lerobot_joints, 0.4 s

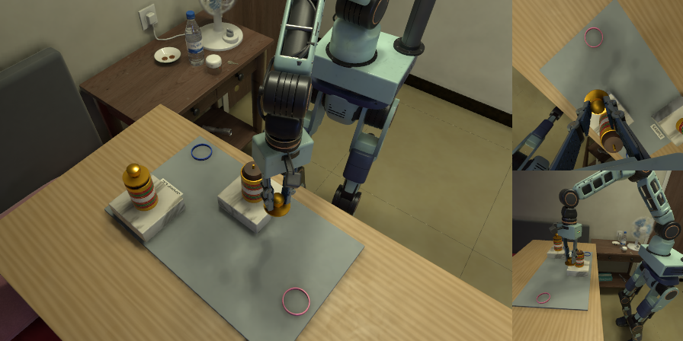R joints 8 38 23 84 -16 61 -38, 585 70 162, 0 -1 -100, 84 -55 1, 28. Torso joints 426. Base. Camera 1002 274 830, -53 -33 -78, -53 85 0
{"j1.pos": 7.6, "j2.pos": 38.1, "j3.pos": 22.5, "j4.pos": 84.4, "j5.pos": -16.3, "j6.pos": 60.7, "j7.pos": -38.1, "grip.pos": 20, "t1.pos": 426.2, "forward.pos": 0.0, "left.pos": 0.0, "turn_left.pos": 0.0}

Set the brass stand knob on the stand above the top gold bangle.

{"j1.pos": 15.5, "j2.pos": 32.3, "j3.pos": 26.9, "j4.pos": 87.5, "j5.pos": -15.9, "j6.pos": 64.1, "j7.pos": -56.6, "grip.pos": 0, "t1.pos": 426.3, "forward.pos": 0.0, "left.pos": 0.0, "turn_left.pos": 0.0}
